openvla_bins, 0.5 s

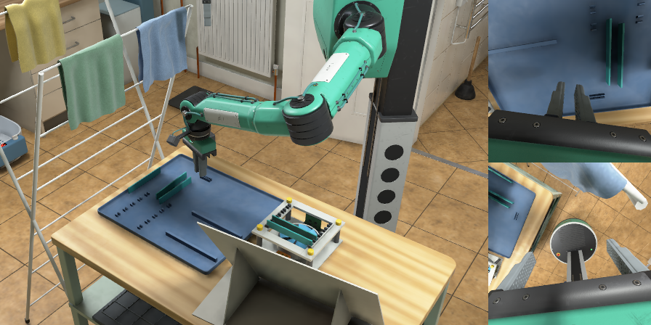R -114 -460 1899, 0 82 58, -6 -58 81, 110. L -126 21 1767, 0 82 58, -56 -48 67, 16. Base. Camera 2018, 1 -82 -58

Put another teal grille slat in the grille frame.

128 128 129 128 128 128 255 78 128 178 129 80 95 37 128 128 128
